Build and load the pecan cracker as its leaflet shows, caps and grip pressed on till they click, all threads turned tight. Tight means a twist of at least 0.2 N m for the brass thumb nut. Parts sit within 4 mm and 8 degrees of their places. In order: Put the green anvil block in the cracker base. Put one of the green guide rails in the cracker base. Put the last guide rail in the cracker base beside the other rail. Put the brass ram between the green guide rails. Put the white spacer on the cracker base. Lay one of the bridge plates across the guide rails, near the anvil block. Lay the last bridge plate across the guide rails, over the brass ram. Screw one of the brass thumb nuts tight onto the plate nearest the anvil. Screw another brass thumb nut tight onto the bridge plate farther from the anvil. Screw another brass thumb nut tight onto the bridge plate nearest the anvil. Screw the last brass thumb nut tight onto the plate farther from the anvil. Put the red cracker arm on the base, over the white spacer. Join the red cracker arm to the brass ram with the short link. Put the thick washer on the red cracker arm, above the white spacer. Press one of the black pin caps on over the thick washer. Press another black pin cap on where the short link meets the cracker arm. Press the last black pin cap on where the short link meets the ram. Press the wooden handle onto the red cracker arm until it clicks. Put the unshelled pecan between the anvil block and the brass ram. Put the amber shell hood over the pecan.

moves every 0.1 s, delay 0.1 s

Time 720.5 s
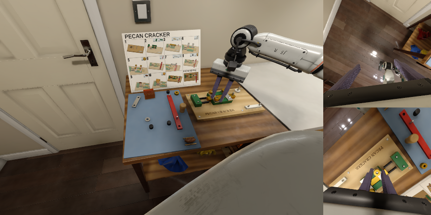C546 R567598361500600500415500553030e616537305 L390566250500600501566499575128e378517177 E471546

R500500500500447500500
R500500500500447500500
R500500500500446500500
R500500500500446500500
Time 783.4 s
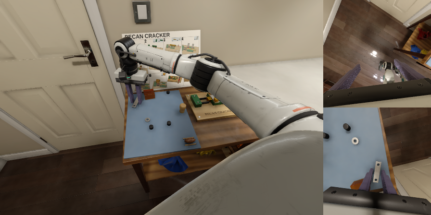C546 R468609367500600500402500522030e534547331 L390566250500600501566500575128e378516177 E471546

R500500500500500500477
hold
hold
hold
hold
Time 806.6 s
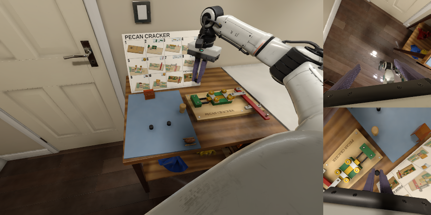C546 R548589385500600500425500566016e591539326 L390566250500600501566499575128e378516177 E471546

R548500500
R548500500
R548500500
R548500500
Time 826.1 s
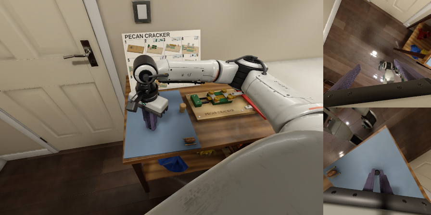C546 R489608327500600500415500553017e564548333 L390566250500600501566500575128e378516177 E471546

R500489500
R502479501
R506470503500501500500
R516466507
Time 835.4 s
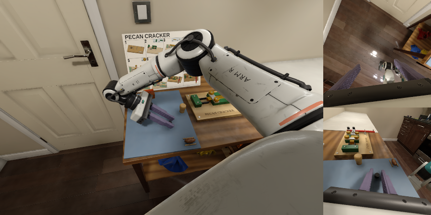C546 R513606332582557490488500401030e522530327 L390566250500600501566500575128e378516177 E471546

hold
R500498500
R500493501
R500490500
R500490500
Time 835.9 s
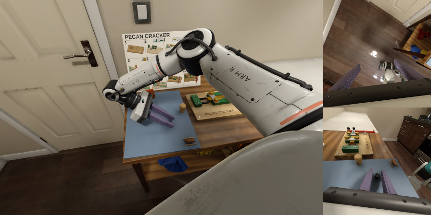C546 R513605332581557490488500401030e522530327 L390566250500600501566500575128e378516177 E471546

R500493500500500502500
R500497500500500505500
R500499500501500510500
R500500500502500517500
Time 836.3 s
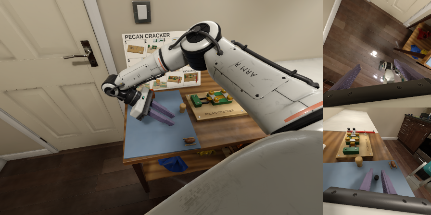C546 R513602332579560490488500401030e525526328 L390566250500600501566500575128e378516177 E471546

R500500501503500523500
R499500501503501528500
R498499500503501531500
R497498500503500532500
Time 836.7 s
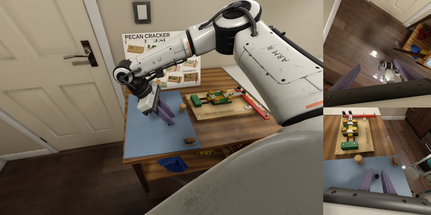C546 R513602332555584494488500401030e545517332 L390566250500600501566499575128e378516177 E471546

R496497500503500529500e568496493
R497496500503500525500
R498497500502500519500
R499498500501500513500
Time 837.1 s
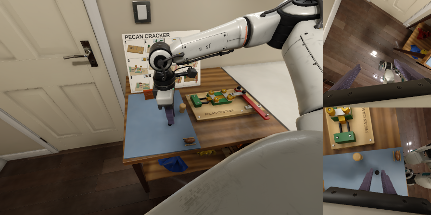C546 R511601332513599499488501401030e575515329 L390566250500600501566499575128e378516177 E471546

R499499501500500507500
hold
R500500500
hold
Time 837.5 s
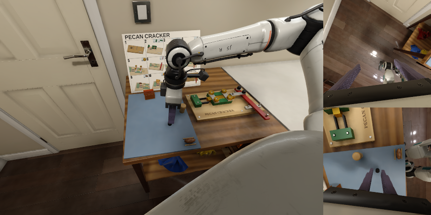C546 R511600332500600500488500401030e584518327 L390566250500600501566499575128e378516177 E471546

hold
R499504500500500500497
R498509499
R497514499
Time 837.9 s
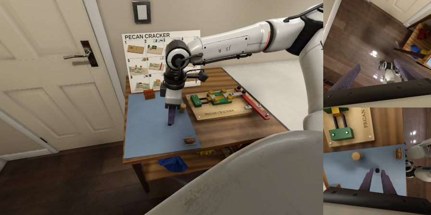C546 R510601332500600500488500401030e584518327 L390566250500600501566500575128e378516177 E471546

R497518499
R498516500
R500511500
hold
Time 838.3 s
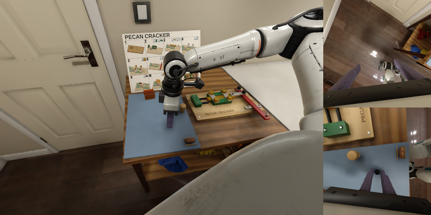C546 R509608332500600500488500401027e582521328 L390566250500600501566500575128e378516177 E471546

hold
hold
R500500500500500500480
hold
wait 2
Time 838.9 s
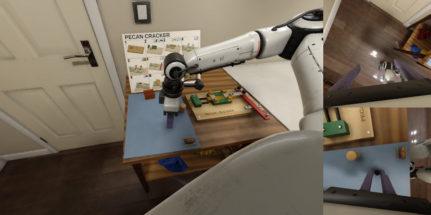C546 R509609332500600500488500401026e582521328 L390566250500600501566500575128e378516177 E471546

hold
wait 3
R499495500
R500488500
R502478501
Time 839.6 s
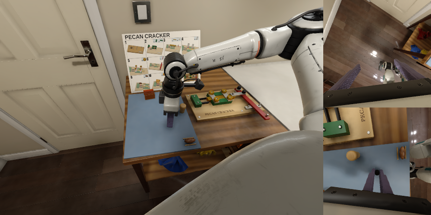C546 R509608332500600500488500401017e582521328 L390566250500600501566500575128e378516177 E471546

R507469503e509487493
R517466508
R528468514
R538477519
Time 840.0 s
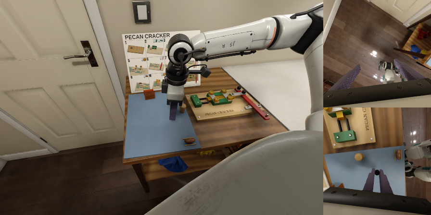C546 R510595331500600500488500401017e584516323 L387566246500600501565499576128e375516174 E471546

R544487521
R546494522
R546498523
R546500523
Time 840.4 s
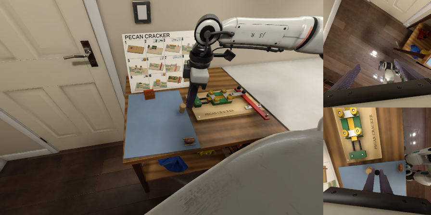C546 R528588340499600500488499401017e599521314 L387566246500600501565499576128e375516174 E471546

R546500523
R547500523
R547501523
R547501523
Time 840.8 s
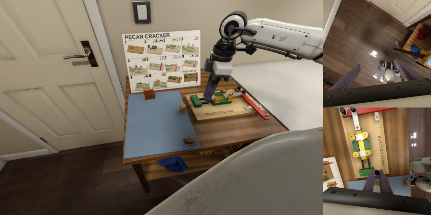C546 R549587350499600499488499401017e610528306 L387566246500600501565499576128e375516174 E471546

R546500523
R546500523
R546501523
R543502522
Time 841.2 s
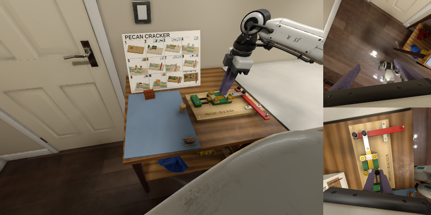C546 R570587360499600499488499401017e614532301 L387566246500600501565499576128e375516174 E471546

R539504520
R529506515
R518508510
R509509505
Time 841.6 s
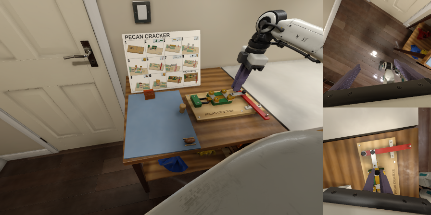C546 R587589369499600499488499401017e615533300 L387566246500600501565500576128e375516174 E471546

R502509502
R500507500
R500504500
R500503500
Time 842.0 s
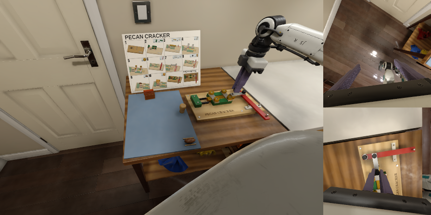C546 R589593370500600500488500401017e615533300 L387566246500600501565500576128e375516174 E471546

hold
hold
hold
R499503500
R499506501
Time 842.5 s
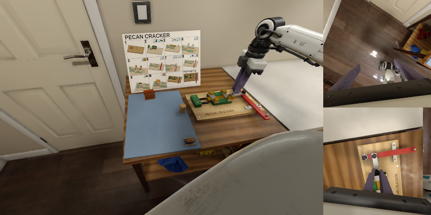C546 R589594370500600500488500401017e615534300 L387566246500600501565500576128e375516174 E471546

R500507501
R500507500
R500508500
R500509500
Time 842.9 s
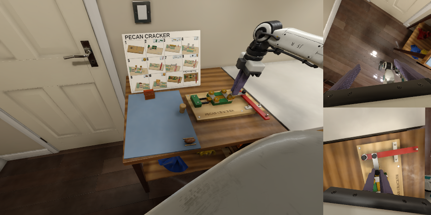C546 R589597370500600500488500401017e615534300 L387566246500600501565500576128e375516174 E471546

R500509500
R500508500
R500505500
R500502500
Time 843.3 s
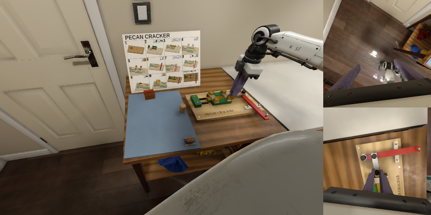C546 R589599371500600500488500401017e615534300 L387566246500600501565499576128e375516174 E471546

R500499500
R500497500
hold
hold
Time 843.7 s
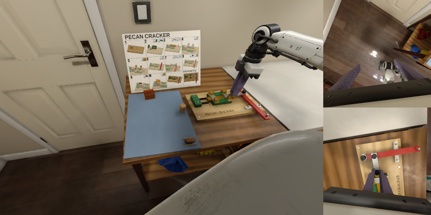C546 R592599372500600500488500401017e618535302 L390567250500600500566500575128e378516177 E471546

hold
R500498500500500500510
R500498500500500500507
hold
hold
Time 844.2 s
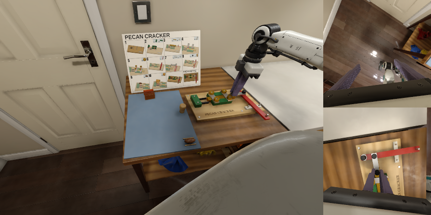C546 R589598370500600500488500401018e615534300 L387566246500600501565500576128e375516174 E471546

R500499500
hold
R500498500
R500493499
R496487498500500500516
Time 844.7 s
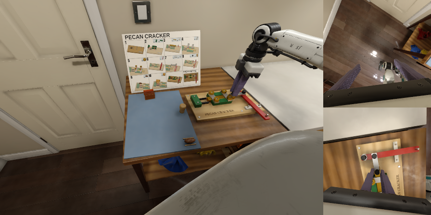C546 R589597370500600500488500401024e615534300 L387566246500600501565500576128e375516174 E471546

R489482496
R477482493
R465487489
R457493486
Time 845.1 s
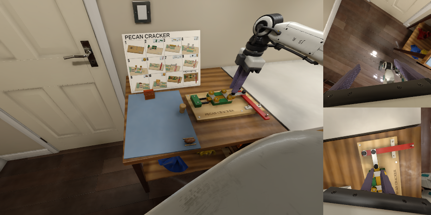C546 R583590368500600500488500401034e615533301 L387566246500600501565500576128e375516174 E471546

R454497485
R453499485
R453500485
R453500484e486489514
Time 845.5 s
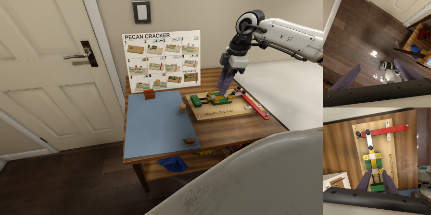C546 R563588362501600500488500401040e611531305 L387566246500600501565500576128e375516174 E471546

R453500484e484487515
R453500485
R454501485
R456502486
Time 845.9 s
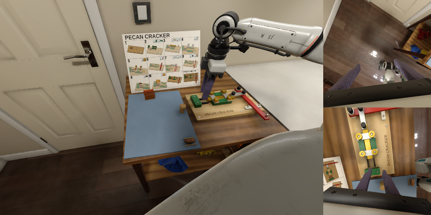C546 R542589355501600500488500401040e603526312 L387566246500600501565500576128e375516174 E471546

R459503487
R467504489
R478507492
R487508496
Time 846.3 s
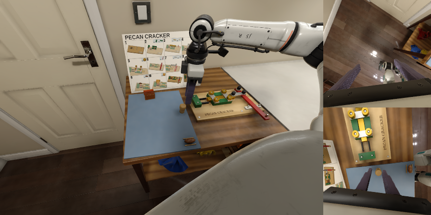C546 R525590349501600500488500401040e593523319 L387566246500600501565500576128e375516174 E471546

R495508499e498499501
R500507500e501498499
R501504500
R500502500
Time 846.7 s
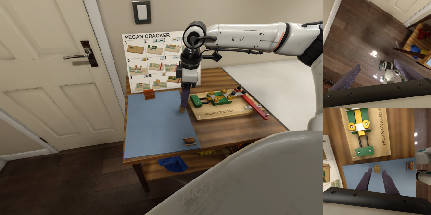C546 R521593348500600500488500401040e591523321 L387566246500600501565500576128e375516174 E471546

hold
hold
hold
R500504500
R500509501
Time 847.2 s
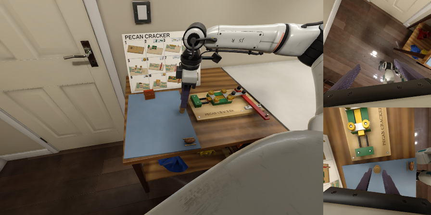C546 R521594348500600500488500401040e591523321 L387566246500600501565500576128e375516174 E471546

R501516501
R501520500
R500516500
R500510500
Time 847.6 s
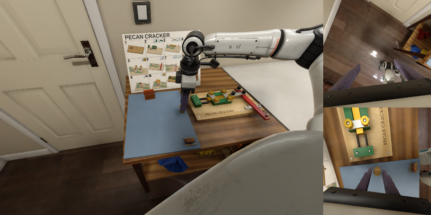C546 R522600348500600500488500401040e591525321 L387566246500600501565500576128e375516174 E471546

R500505500
hold
hold
R500500500500500500476
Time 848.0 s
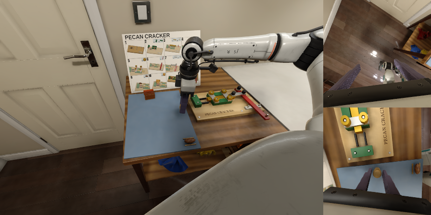C546 R522603348500600500488500401040e591526321 L387566246500600501565500576128e375516174 E471546

hold
hold
hold
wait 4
R500495500
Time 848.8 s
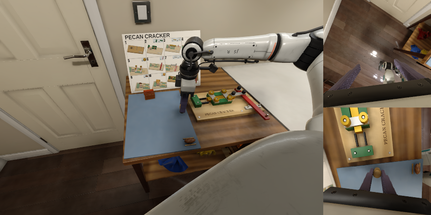C546 R522603348500600500488500401028e591526321 L387566246500600501565500576128e375516174 E471546

R500488500
R503478500
R507471499500499500500
R518468497
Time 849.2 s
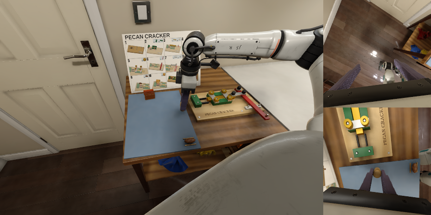C546 R522598348500600500488500401028e592525320 L387566246500600501565500576128e375516174 E471546

R531469495500499500500
R541477493
R547487493500499499500
R550495493499498499500
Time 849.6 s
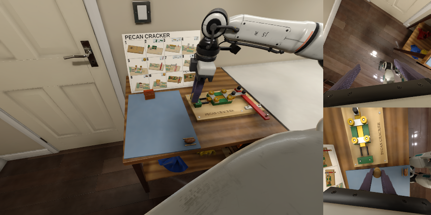C546 R535585346499600500490500401028e602525313 L387566246500600501565499576128e375516174 E471546

R551499492
R550500492500499499500
R550500492
R551501492499499499500
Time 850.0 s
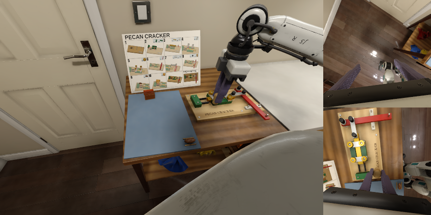C546 R557583343499600500492500400028e616533299 L387566246500600501565499576128e375516174 E471546

R551501493e515523469
R550500493500499499500e512523471
R550500493500499499500e511515470
R551501492500499499500e511503468
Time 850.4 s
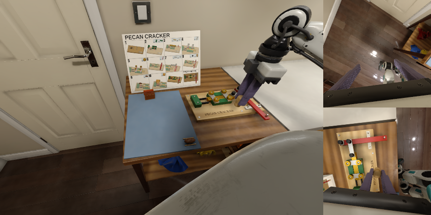C546 R579583339499600500494500400028e623543284 L387566246500600501565499576128e375516174 E471546

R550501492e510497468
R547502493e508490472
R542504494e506486476
R531506496500499499500e504488482
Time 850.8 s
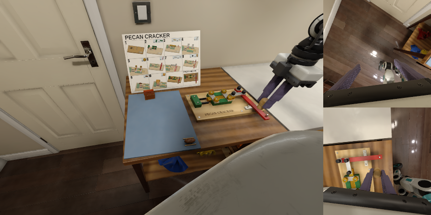C546 R601584336499600500495500400028e628543270 L387566246500600501565499576128e375516174 E471546

R520507498e503489486
R510508499500500499500e501493493
R503508500e501494495
R500507500e501493496
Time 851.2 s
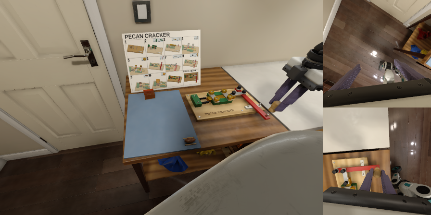C546 R614587337500600500495500400028e632538266 L390566250500600501566500575128e378516177 E471546

R499506500e501494497
R499503500
hold
hold
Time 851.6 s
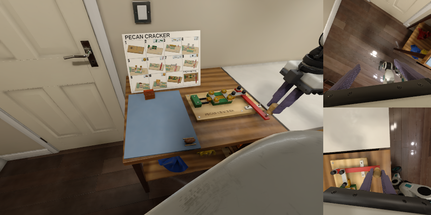C546 R611590335500600500495500400028e629536263 L387566246500600501565500576128e375516174 E471546

hold
R500503500
R500506500
R500507500
R500506500
